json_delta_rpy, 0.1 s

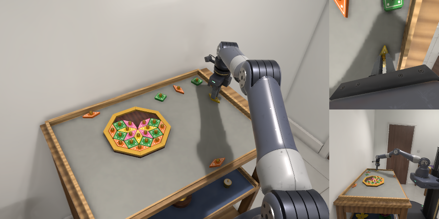R 661 -319 30, 7 3 -100, 37 -93 0, 12. Base. Camera -41 414 831, 61 -41 -67, -53 -85 4

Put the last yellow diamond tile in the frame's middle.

{"arm": {"position": {"x": -0.4, "y": 0.7, "z": 2.2}, "grip": 0.07}}
